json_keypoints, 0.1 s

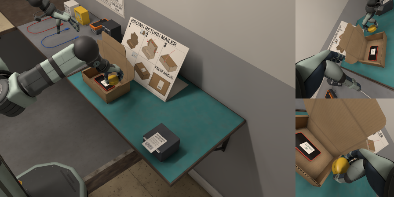R 537 -114 995, -1 0 -100, 100 0 -1, 47, tips 13 8 105, 17 68 105, 4 69 105, -11 62 102. L 493 193 1139, 8 -6 -100, -82 56 -10, 81, tips 13 10 103, 18 -89 104, 3 -89 105, -11 -90 102. Base. Camera 20 -966 1868, 46 53 -72, 76 -65 1
{"right": {"points": [538.3, -113.5, 1114.7, 503.1, -113.5, 995.1, 570.5, -113.5, 994.3], "thumb": [12.9, 8.4, 104.5], "index": [17.4, 68.2, 105.0], "middle": [4.2, 68.5, 105.3], "ring": [-10.6, 62.3, 102.1]}, "left": {"points": [483.5, 199.7, 1258.6, 451.8, 221.3, 1134.3, 534.5, 164.8, 1144.2], "thumb": [12.6, 10.3, 103.3], "index": [17.8, -89.0, 104.3], "middle": [3.4, -89.5, 105.3], "ring": [-10.6, -90.1, 102.1]}, "base": [0.0, 0.0, 0.000]}

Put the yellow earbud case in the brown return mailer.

{"right": {"points": [547.7, -80.1, 1098.8, 519.9, -80.0, 979.1, 572.7, -80.0, 978.5], "thumb": [13.9, 23.2, 102.4], "index": [17.5, 59.4, 104.0], "middle": [3.6, 62.1, 104.3], "ring": [-10.6, 63.1, 102.1]}, "left": {"points": [483.6, 200.5, 1258.4, 452.0, 222.1, 1134.1, 534.7, 165.6, 1144.0]}, "base": [0.2, -0.1, 0.000]}
